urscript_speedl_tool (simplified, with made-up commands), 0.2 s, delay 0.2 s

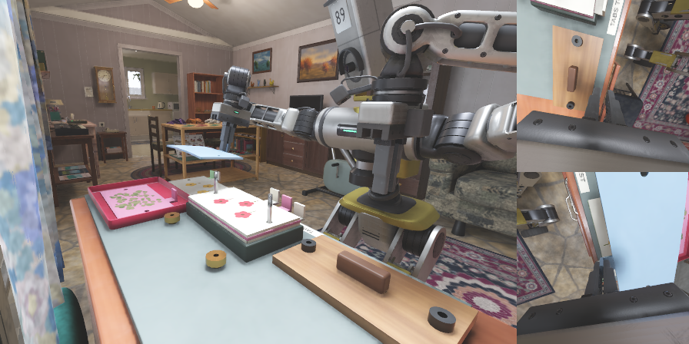R -99 120 795, -19 97 -15, -77 -24 -59, 4. L 196 111 387, 0 100 0, 79 0 61, 12. Base. Camera 255, 1 24 97, 100 -2 0

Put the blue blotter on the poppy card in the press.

right: speedl(in_tool([0.227, 0.042, 0.007, 0.00, 0.00, 0.00]), a=5)
right: rq_move(255)
left: speedl(in_tool([0.000, 0.000, 0.000, 0.00, 0.00, 0.00]), a=5)
left: rq_move(227)
set_base([0.000, 0.000, 0.00])
